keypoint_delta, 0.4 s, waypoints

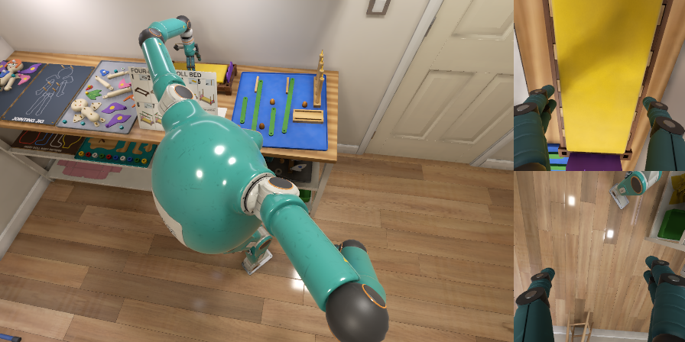R 215 960 168, 0 100 1, -2 -1 100, 126, tips 0 -75 146, 12 74 147, -12 74 147. L -381 920 1210, 1 100 -1, 13 1 99, 126, tips 0 73 146, 12 -72 147, -12 -72 147. Base. Camera 1024, -5 86 51, 100 5 0

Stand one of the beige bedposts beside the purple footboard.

R500500500502500500498501500i500500500m500500500 L568460490472500471524501531t500485500i500521500m500519500 B500500500
